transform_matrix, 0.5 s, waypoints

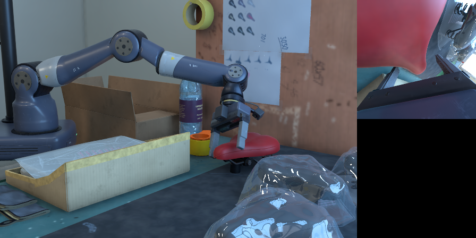R 650 -360 860, -20 -61 -76, 55 -72 43, 100. Camera 461 -1511 1186, 5 98 -21, 100 -5 -1
matrix: 0.809 0.552 -0.203 0.650 0.336 -0.716 -0.611 -0.360 -0.483 0.426 -0.765 0.860; gripper: 0.100

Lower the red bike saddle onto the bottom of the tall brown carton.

matrix: 0.825 0.558 0.088 0.653 0.564 -0.804 -0.186 -0.363 -0.033 0.203 -0.979 0.862
